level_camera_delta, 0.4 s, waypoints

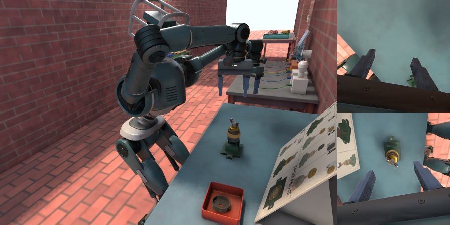R 223 270 746, 0 100 0, -95 0 31, 75. L 392 356 1025, 0 100 -1, 34 -1 -94, 69. Base. Camera 544, -2 41 91, 100 5 0

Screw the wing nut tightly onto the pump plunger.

R499498498500500500500 L500500500 B500500500
